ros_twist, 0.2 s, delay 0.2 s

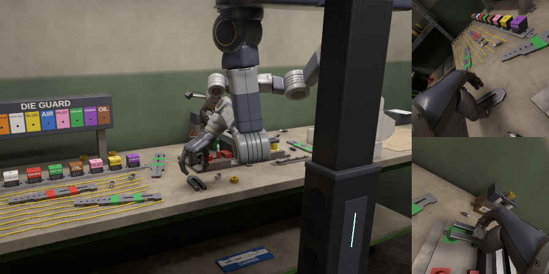R 562 54 120, 0 -1 -100, 97 -25 0, 22, tips 15 29 124, 24 66 125, 6 67 125, -10 43 56, -22 42 51. L 328 215 58, 0 0 -100, -9 -100 0, 52, tips 15 -13 124, 24 -80 125, 6 -80 125, -10 -40 66, -21 -39 59. Base. Camera -778 743 518, 86 -44 -27, -46 -89 1

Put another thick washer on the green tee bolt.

right_twist: {linear: {x: 0.000, y: 0.000, z: 0.000}, angular: {x: 0.00, y: 0.00, z: 0.00}}
right_gripper: {position: 0.007}
right_thumb: {thumb_x: -0.002, thumb_y: -0.015, thumb_z: 0.005}
right_index: {index_x: 0.000, index_y: 0.007, index_z: 0.001}
right_middle: {middle_x: 0.000, middle_y: 0.007, middle_z: 0.003}
right_ring: {ring_x: 0.000, ring_y: 0.000, ring_z: 0.000}
right_little: {little_x: 0.000, little_y: 0.000, little_z: 0.000}
left_twist: {linear: {x: 0.000, y: -0.002, z: -0.029}, angular: {x: 0.00, y: 0.00, z: 0.00}}
left_gripper: {position: 0.052}
left_thumb: {thumb_x: 0.000, thumb_y: 0.000, thumb_z: 0.000}
left_index: {index_x: 0.000, index_y: 0.000, index_z: 0.000}
left_middle: {middle_x: 0.000, middle_y: 0.000, middle_z: 0.000}
left_ring: {ring_x: 0.000, ring_y: 0.000, ring_z: 0.000}
left_little: {little_x: 0.000, little_y: 0.000, little_z: 0.000}
cmd_vel: {linear: {x: 0.000, y: 0.000}, angular: {z: 0.00}}
